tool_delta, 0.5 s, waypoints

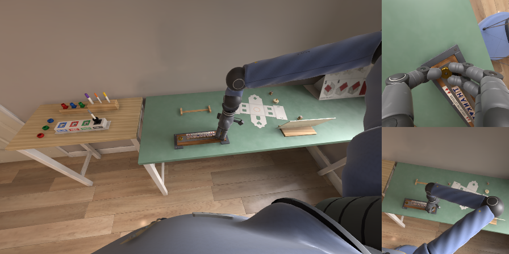R 180 670 476, 0 100 -1, -46 -1 -89, 13, tips 0 -19 158, 15 16 160, -15 16 160. Base. Camera 1498, 0 78 62, 100 0 0

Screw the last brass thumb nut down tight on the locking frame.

R499499500501500450507t500496500i500503500m500504500 B500500500
